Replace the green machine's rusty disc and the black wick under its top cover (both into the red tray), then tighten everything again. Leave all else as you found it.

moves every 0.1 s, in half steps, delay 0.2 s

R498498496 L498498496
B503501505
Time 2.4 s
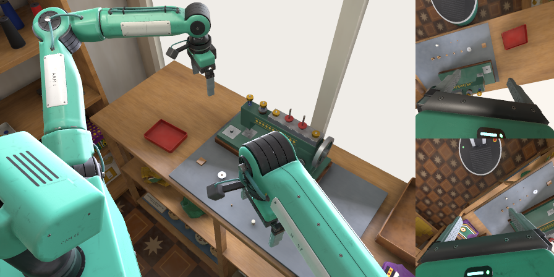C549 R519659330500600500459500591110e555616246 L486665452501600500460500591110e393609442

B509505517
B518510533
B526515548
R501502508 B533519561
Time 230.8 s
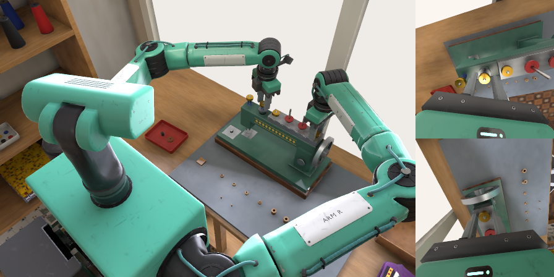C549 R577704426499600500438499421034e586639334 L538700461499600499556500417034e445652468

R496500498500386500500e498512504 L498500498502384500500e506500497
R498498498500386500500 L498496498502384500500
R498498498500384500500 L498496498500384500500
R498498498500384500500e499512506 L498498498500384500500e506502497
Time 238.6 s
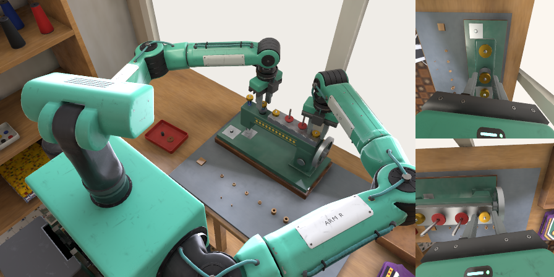C549 R577704426500600499589500454034e586642334 L538700461500600499571500570034e444653468

R500496498500384500500 L498496498502384500500
R498498498500384500500e498508504 L498498498502384500500e506500497
R498498498500386500500 L498498498500386500500
R498498498500386500500 L498498498500386500500
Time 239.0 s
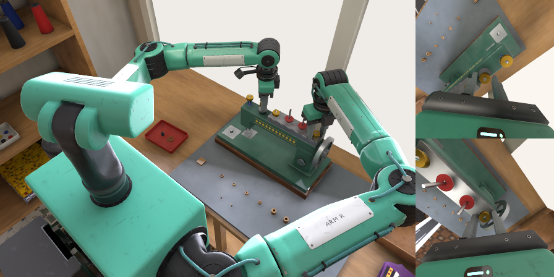C549 R577704426500600499594500535034e586644334 L538700461501600500496500600034e444653468

R498498498500384500500e498508504 L498498498500384500500e508500497
R498498498500384500500 L498498498500384500500
R498498498500384500500 L498496498502386500500
R498498498500384500500 L498498498502386500500e508504497
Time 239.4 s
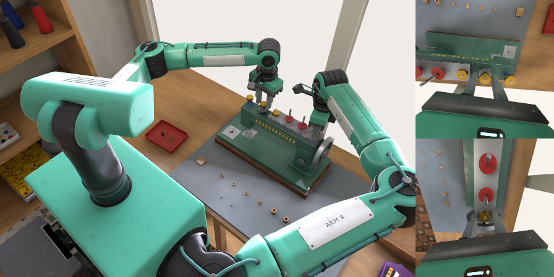C549 R577704426500600500538500592034e587645333 L538700461500600500424500565034e444653468

R498498498500384500500 L498498498500384500500
R498498498500384500500 L498498498500382500500e506500499
R498498498500386500500 L498498498502386500500
R498498498500390500500 L498498498502390500500
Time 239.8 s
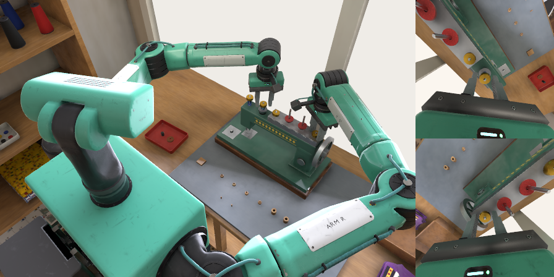C549 R577704426500600500458500591034e587646333 L538700461500600500401500488034e445653468

R498498498500406500500 L498498498500406498500e506504499
R498498500500428500500 L498498498500428500500
R498498500500460498500 L498498498500458500500
R498498498500486498500
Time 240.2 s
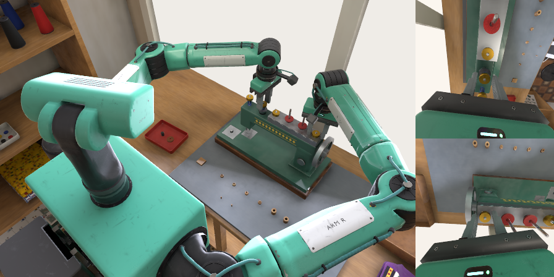C549 R577704426500600500408500540034e587647333 L538700461500600500434500425034e445653468

R498498498500498500500
R498498498500500500466 L498498498502502500466
hold
L498498498500500500500
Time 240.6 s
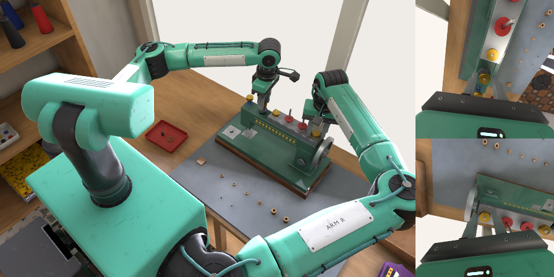C549 R577704426500600500404500529034e587648333 L538700461500600500443500418033e445653468

hold
hold
hold
R498498498500532500500 L498498498500532500500
R498498498500568500500 L498498498500568500500
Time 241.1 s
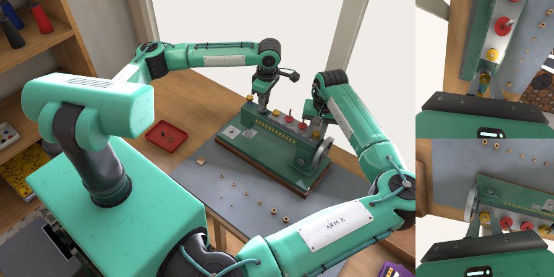C549 R577704426500600500404500529023e587648333 L538700461500600500443500418023e445653468

R498498498500592500500e496494504 L498498498498592500500e504496500
R498498498502602500500 L498498498498602500500
R498498498502608500500 L498498498498610500500
R498498498500608500500 L498498498500610500500
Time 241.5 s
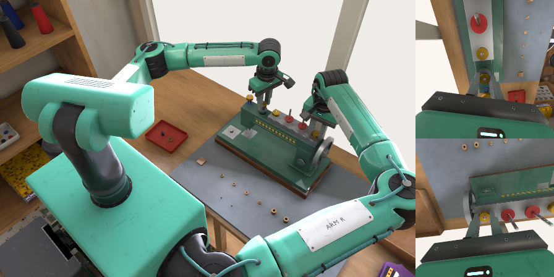C549 R577704426500600500437500577023e587647333 L538701461500600501407500463023e445653468

R498498498500608500500 L498498498500610500500e506500497
R498498498500610500500 L498498498498610500500
R498498498500610500500 L500498498498608500500
R498498498502610500500e497494506 L500498498498610500500e506496499
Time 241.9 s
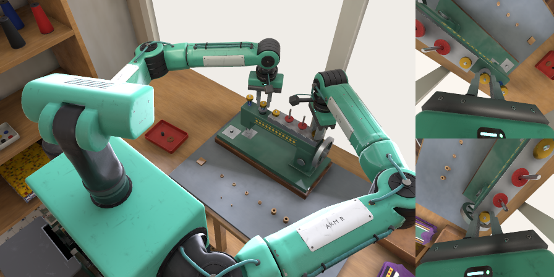C549 R577704426500600500499500600023e587646333 L537701461500600501405500531023e444653468

R498498498502608500500 L500498498500610500500
R498498498502608500500 L500498498500610500500
R498498498502608500500 L500498498500610500500
R498498498502610500500 L500498498500612500500e506502497
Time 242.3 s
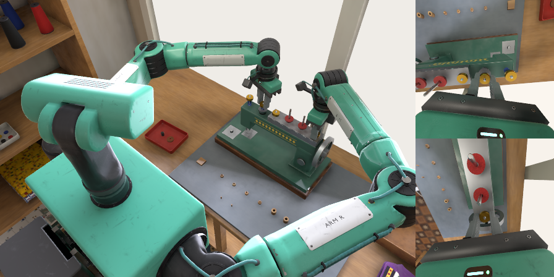C549 R577704426500600499570500572023e586645334 L537701461500600500455500589023e444652468

R498498498502610500500 L500498498498612500500
R498498498500612500500 L500498498498610500500
R498498498500610500500 L500498498498608500500e506500497
R498498498500608500500 L500498496498610498500
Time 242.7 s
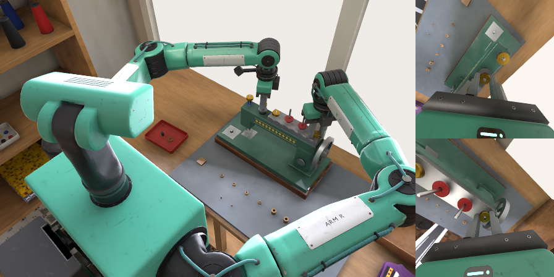C549 R577704426500600499600500491023e586644334 L537701461500600500541500591023e444653468

R498498498500610500500 L500498496498612498500
R498498498500610500500e495490507 L500498496498612500500e506502499
R498498498502610500500 L500498496498612500500
R498498498502610500500 L500498496498610500500
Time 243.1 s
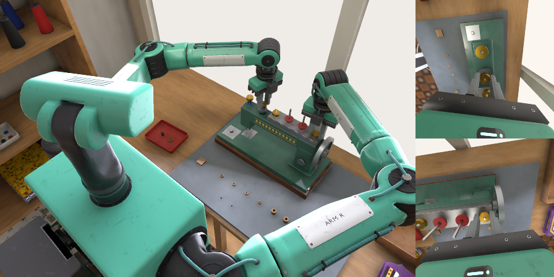C549 R577704426500600499572500430023e586643334 L537701461500600500589500545023e444653468

R498498498500610500500 L500498496498610500500e508502497
R498498498500610500500 L498498496500610500500
R498498498500608500500 L498498496500610500500
R498498498500606500500e497504506 L498498496498606500500e508498497
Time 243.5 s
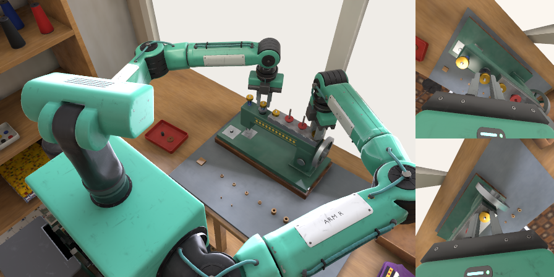C549 R577704426500600500501500400023e586641334 L538701461500600500595500468023e445653468

R498498498500592500500 L498498496498592500500
R500498498500572500500 L498498496500572500500
R500498498500552500500e495492509 L498498498500552500500
R498498498502538500500 L498498498500538500500
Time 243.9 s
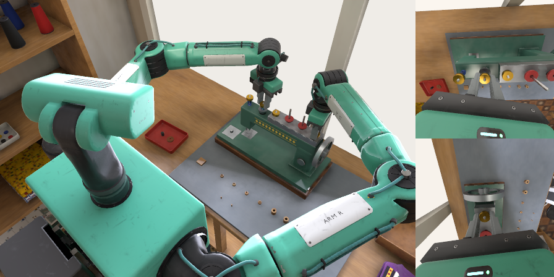C549 R577704426500600500439500421024e586640334 L538701461500600500553500415023e445652468

R498498498502522500500 L498498498500522500500
L498498498500510500500
hold
hold
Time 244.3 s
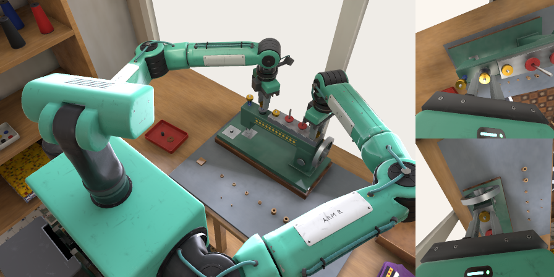C549 R577704426500600500423500436025e586638334 L537701461500600500535500406024e445652468

R500498498500502500515 L498498498500504500516
hold
hold
hold
R496494498 L498494498
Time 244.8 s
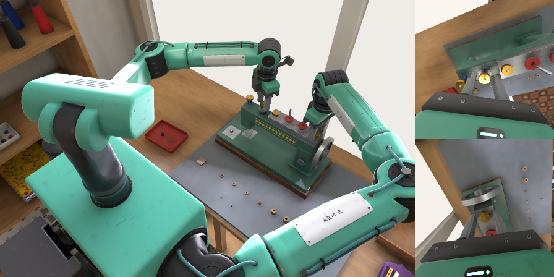C549 R577704426500600500422500437040e586639334 L537701461499600500533500406040e445652468

R496488498 L498488498
R498480498 L498480498
R498472498 L498472498
R501456494 L496456502500494500500
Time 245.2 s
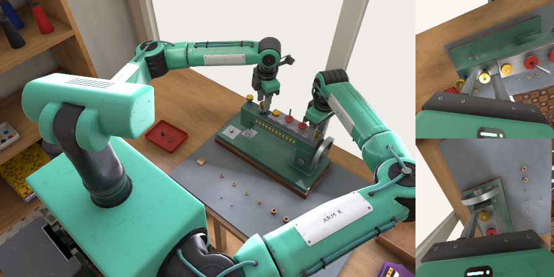C549 R577703426500600500422500437040e586638334 L537699461499600500533500406040e445652468

R505436489 L489434513500486500500e500466498
R512420482 L481418528500480500500e492458501
R518408478 L471410546500476500500e482454502
R521402473 L466410554500476500500
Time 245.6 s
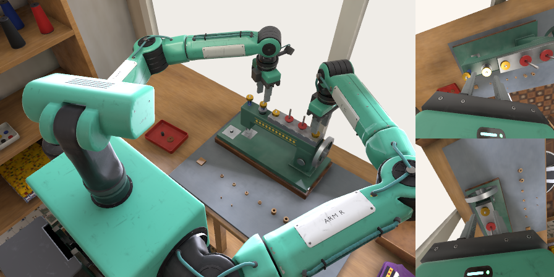C549 R578693425500600501422500437040e585634332 L536689463499600500539500408040e444648468

R523404471 L465412559500476500500
R519422476500500500540 L472432550500478500540
R514460480498500500540 L476468537502478500540
R509486487498500500540 L486496520502482500540
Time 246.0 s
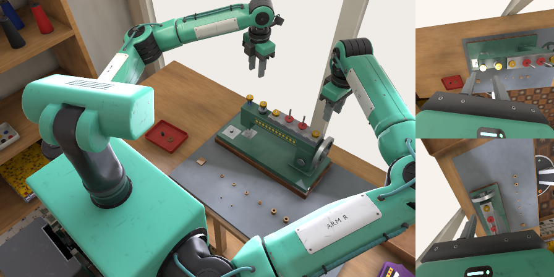C549 R583673420500600501422500437040e585626327 L530671475500600499554500416040e440639469

R504498496500500500540 L495504509500490500540
R500498498500500500530 L498502500
L498498496
hold
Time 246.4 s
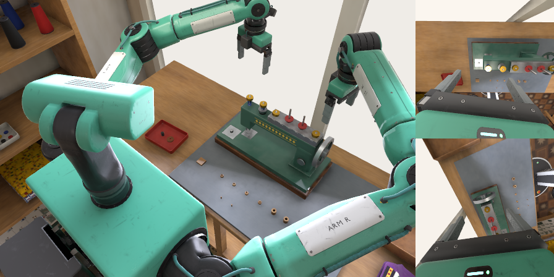C549 R584671418499600500422500437109e585624325 L528670479500600499562500422110e438637470

hold
hold
hold
hold
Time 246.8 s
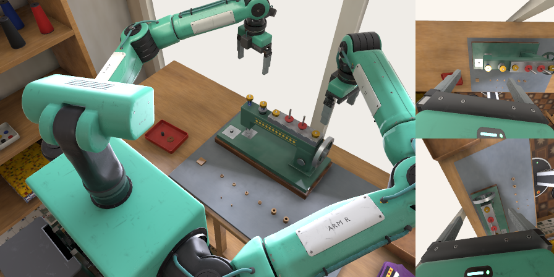C549 R584670418499600500422500437110e585624325 L528670478500600499562500422110e438637470

hold
hold
hold
hold
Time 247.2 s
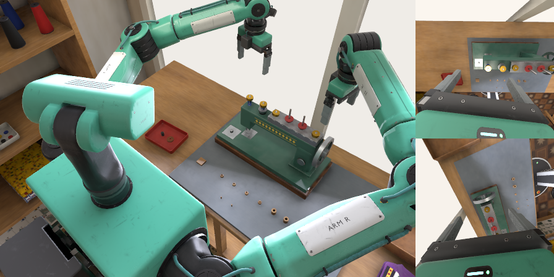C549 R584671418499600500422499437110e585624325 L528670479500600499562500422110e438637470

hold
hold
hold
hold
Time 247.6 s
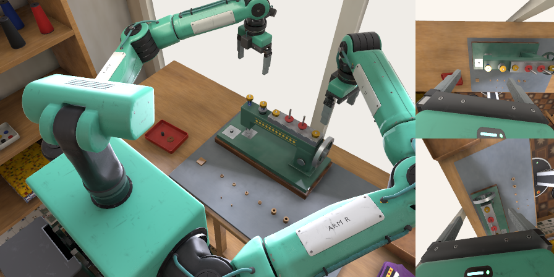C549 R584671418499600500422499437110e585624325 L528670479500600499562500422110e438637470

done
